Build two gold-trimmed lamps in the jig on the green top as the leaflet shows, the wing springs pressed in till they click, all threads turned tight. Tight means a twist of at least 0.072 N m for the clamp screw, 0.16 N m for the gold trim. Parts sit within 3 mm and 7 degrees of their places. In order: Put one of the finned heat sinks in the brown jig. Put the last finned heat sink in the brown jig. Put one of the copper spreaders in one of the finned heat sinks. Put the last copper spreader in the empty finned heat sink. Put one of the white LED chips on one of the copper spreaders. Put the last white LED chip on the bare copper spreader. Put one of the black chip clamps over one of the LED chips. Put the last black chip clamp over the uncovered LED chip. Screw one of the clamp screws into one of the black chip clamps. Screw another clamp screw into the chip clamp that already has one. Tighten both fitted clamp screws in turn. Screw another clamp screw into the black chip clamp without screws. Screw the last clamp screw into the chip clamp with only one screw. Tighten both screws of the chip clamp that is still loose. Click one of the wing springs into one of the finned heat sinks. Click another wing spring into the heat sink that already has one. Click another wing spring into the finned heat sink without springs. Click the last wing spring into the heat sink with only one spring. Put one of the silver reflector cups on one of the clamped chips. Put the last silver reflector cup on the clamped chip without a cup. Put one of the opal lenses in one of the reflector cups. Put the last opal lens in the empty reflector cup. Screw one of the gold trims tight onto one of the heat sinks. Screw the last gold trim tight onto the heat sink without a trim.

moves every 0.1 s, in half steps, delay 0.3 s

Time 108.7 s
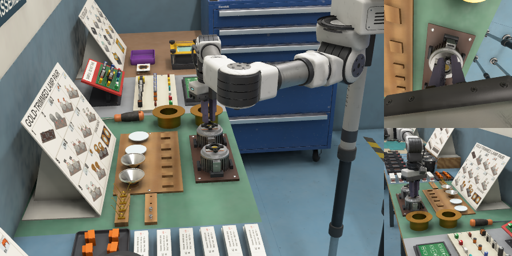C526 R510667607500600500565500576014e524604517

R500500500502376499500
R500500500500376500500
R500500500499378498500
R500500500499378498500e499500498
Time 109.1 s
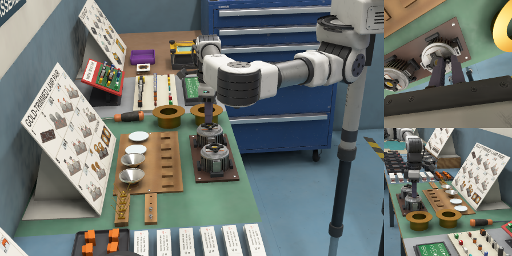C526 R510667607500600501481499598014e524603517

R500500500500378500500
R500500500500378500500
R500500500500378500500
R500500500500376500500
